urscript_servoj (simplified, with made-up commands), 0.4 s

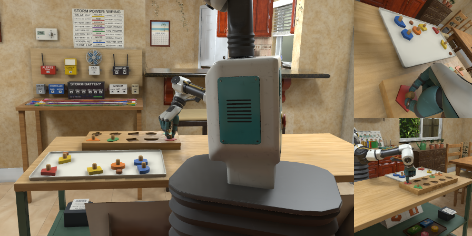R joints 29 66 65 96 -98 -80, 400 -579 55, 0 0 -100, 45 89 0, 4, tips 15 33 124, 16 60 125, 6 45 62, -10 42 56, -22 41 51. Torso joints 283. Base. Camera -95 854 461, 30 -93 -21, -95 -31 2
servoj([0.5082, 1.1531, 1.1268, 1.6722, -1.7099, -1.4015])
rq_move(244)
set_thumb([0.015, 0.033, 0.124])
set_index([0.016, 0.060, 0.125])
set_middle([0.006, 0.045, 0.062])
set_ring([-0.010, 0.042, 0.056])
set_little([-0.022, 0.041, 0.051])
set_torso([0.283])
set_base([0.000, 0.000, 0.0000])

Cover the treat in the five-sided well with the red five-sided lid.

servoj([0.5065, 1.1746, 1.1535, 1.6962, -1.7146, -1.3742])
rq_move(213)
set_thumb([0.015, 0.025, 0.124])
set_index([0.015, 0.069, 0.125])
set_middle([0.006, 0.042, 0.066])
set_ring([-0.009, 0.039, 0.059])
set_little([-0.021, 0.039, 0.056])
set_base([0.000, 0.000, -0.0001])
